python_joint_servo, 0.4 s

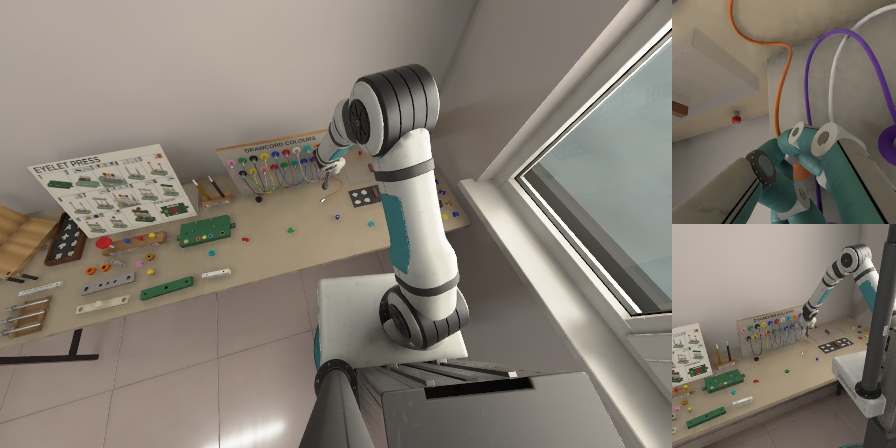R joints -20 36 110 -93 20 90, 688 134 132, 63 -14 -77, 76 33 56, 31, tips 0 28 100, 6 -2 144, 10 17 147, -14 17 147, -5 -3 144. Torso joints 709. Base. Camera 8 183 837, 48 -4 -88, -8 -100 0
arm.servo_j([-0.342, 0.628, 1.916, -1.624, 0.348, 1.574])
arm.gripper.move(0.031)
arm.move_thumb(0.000, 0.028, 0.100)
arm.move_index(0.006, -0.002, 0.144)
arm.move_middle(0.010, 0.017, 0.147)
arm.move_ring(-0.014, 0.017, 0.147)
arm.move_little(-0.005, -0.003, 0.144)
torso.move(0.709)
base.move(0.000, 0.000, 0.000)

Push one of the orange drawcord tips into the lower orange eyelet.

arm.servo_j([-0.343, 0.631, 1.907, -1.610, 0.347, 1.558])
arm.gripper.move(0.015)
arm.move_thumb(0.000, 0.028, 0.101)
arm.move_index(-0.010, 0.004, 0.132)
arm.move_middle(0.006, 0.013, 0.144)
arm.move_ring(-0.012, 0.016, 0.146)
arm.move_little(0.013, -0.002, 0.131)
